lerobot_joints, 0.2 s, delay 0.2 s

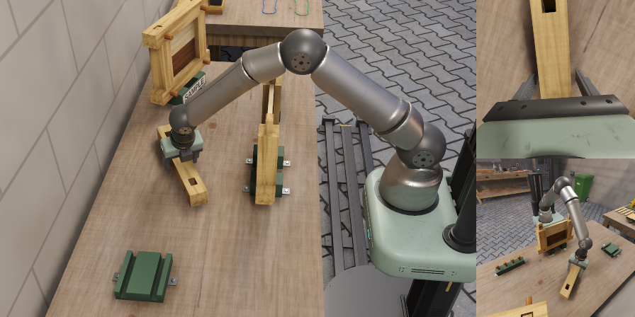R joints 3 47 -2 86 -26 38 78, 666 -111 22, 16 -31 -94, -88 -47 0, 76. Torso joints 412. Base. Camera 394 1011 1006, 7 -76 -65, -100 -9 0
{"j1.pos": 2.7, "j2.pos": 47.4, "j3.pos": -2.0, "j4.pos": 86.3, "j5.pos": -26.3, "j6.pos": 38.3, "j7.pos": 77.8, "grip.pos": 69, "t1.pos": 412.5, "forward.pos": 0.0, "left.pos": 0.0, "turn_left.pos": 0.0}

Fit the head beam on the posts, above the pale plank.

{"j1.pos": 2.7, "j2.pos": 47.4, "j3.pos": -2.0, "j4.pos": 86.3, "j5.pos": -26.3, "j6.pos": 38.3, "j7.pos": 77.8, "grip.pos": 36, "t1.pos": 412.4, "forward.pos": 0.0, "left.pos": -0.2, "turn_left.pos": 0.0}
